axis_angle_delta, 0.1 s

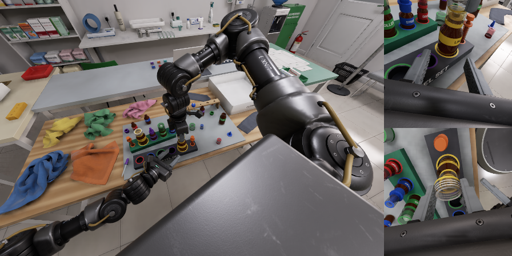R 430 -208 144, 1 0 -100, -96 28 -1, 39. L 399 -136 77, 37 -88 -31, -92 -38 -1, 56. Base. Head -36 51. Camera 111 -44 636, 51 -37 -78, -59 -81 0

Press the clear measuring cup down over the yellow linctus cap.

right position: -0.2 0.1 -0.8; rotation: -0.15 0.98 0.17 0.3; gripper: 3.0
left position: 0.0 0.0 0.0
base: 0.0 0.0 0.0
